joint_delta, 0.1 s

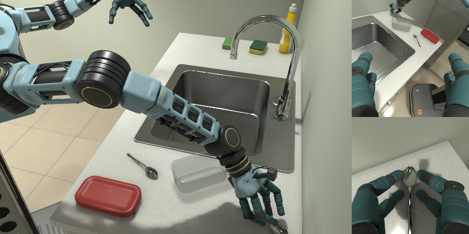R joints -57 135 -4 66 -88 32 2, 534 -691 952, 27 -64 -72, -92 -38 0, 18, tips 19 -17 131, 19 17 131, -19 17 131, -19 -18 131. L joints 70 32 -39 82 -61 90 -125, 497 54 1197, -18 -87 -46, -97 8 24, 112, tips 19 66 131, 19 -66 131, -19 -66 131, -19 66 131. Torso joints 713. Camera 118 -992 1626, 37 69 -62, 88 -47 -1

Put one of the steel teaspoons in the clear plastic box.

R494501503495503500499499t500501500i500500500m500500500r500500500
